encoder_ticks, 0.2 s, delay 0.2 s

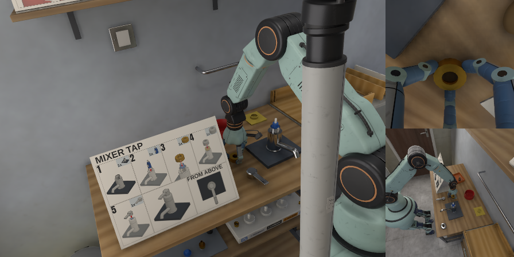R joints -5 40 102 -1 30 -103, 483 44 15, 0 0 -100, -32 95 0, 41, tips 0 -28 146, 24 14 146, -25 15 146. Torso joints 276. Base. Camera -293 495 777, 78 -28 -56, -41 -91 -11
1992,2499,3210,2032,2391,878,41,0,-28,146,24,14,146,-25,15,146,276,0,0,2048

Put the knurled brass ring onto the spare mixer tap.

1992,2476,3216,2033,2408,872,26,0,-12,140,5,3,137,-6,3,137,276,0,0,2048
